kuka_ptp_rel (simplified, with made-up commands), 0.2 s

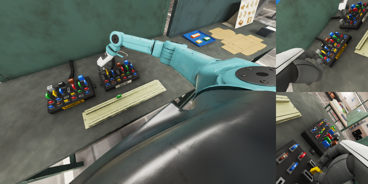R joints 70 32 -65 69 93 -60 -59, 592 -146 88, 18 2 -98, 17 98 5, 4, tips 15 37 124, 24 55 125, 7 56 125. L joints 78 93 -61 139 84 -63 25, 365 302 238, 0 0 -100, -91 42 0, 0, tips 33 -78 95, 29 -110 121, 6 -40 64. Torso joints 346. Base. Camera 111 -42 528, 43 -33 -84, -61 -80 0

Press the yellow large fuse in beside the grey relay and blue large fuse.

R: PTP_REL {A1 -0.40, A2 -0.26, A3 0.28, A4 -0.92, A5 0.49, A6 -0.08, A7 -1.70}
R: GRIP(0.0)
L: PTP_REL {A1 0.00, A2 -0.07, A3 0.01, A4 -0.01, A5 -0.04, A6 -0.05, A7 0.05}
